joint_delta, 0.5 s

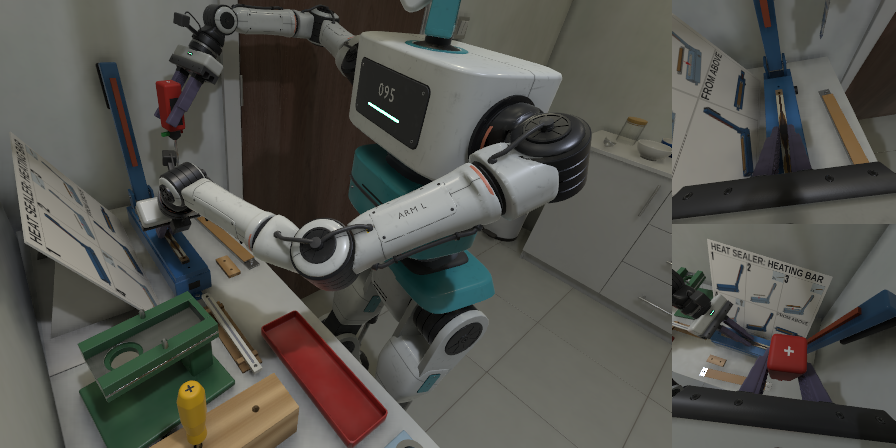R joints 44 100 -40 115 104 -53 -9, 467 -408 284, 56 26 -79, 42 -91 0, 42. L joints 58 -10 -71 57 -118 53 -18, 508 -247 78, 16 -62 -77, -97 -25 0, 15. Torso joints 375. Base. Camera 499 519 599, -41 -73 -55, -90 42 12

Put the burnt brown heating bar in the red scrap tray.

R500501500501500500501490 L509534518582484547543485 B500500500
